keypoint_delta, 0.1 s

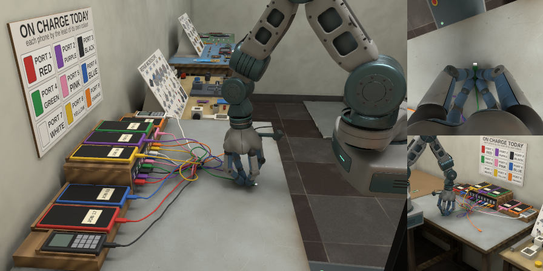R 121 511 810, 13 99 -5, -91 10 -40, 12, tips 0 -16 158, 15 0 157, 0 16 157, -16 0 157. Base. Camera 530, 0 42 91, 100 0 0

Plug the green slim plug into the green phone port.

R500502500491500496509499503t500506500i496500500m500496500r505500500
